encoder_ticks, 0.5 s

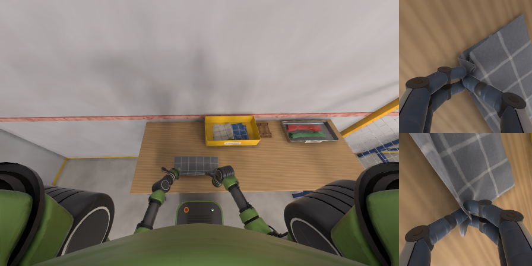R joints -21 -21 99 16 -81 36, 348 -113 32, 50 0 -87, 80 -37 47, 0, tips 0 -5 141, 12 6 144, -12 6 144. L joints -7 -30 100 45 -23 113, 348 162 32, 29 0 -96, 78 -57 24, 0, tips 0 5 141, 12 -8 144, -12 -6 144. Torso joints 837. Base. Head 0 58. Camera 99 0 978, 53 0 -85, 0 -100 0
1808,1810,3176,2227,1127,2458,0,0,-5,141,12,6,144,-12,6,144,1966,1702,3181,2564,1792,3336,0,0,5,141,12,-8,144,-12,-6,144,837,0,0,2048,2048,2709

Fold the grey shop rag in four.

1808,1801,3179,2233,1134,2455,0,0,14,130,12,-11,136,-12,-11,135,1964,1695,3181,2573,1798,3328,0,0,-14,130,12,10,135,-12,9,136,837,0,0,2048,2047,2709
